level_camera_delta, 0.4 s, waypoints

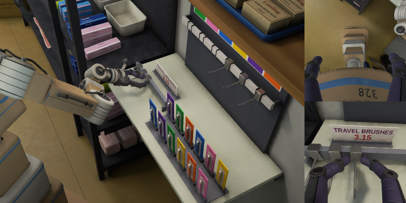R -30 1069 1125, 77 50 40, 46 0 -89, 18, tips 0 -18 146, 0 17 146. L -471 687 1048, 0 100 0, 89 0 -45, 126, tips 0 75 146, 0 -74 147. Base. Camera 1124, 1 73 68, 100 -1 0

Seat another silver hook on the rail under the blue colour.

R503515501500500500499t500499500i500500500 L500500500500500500500 B500500500
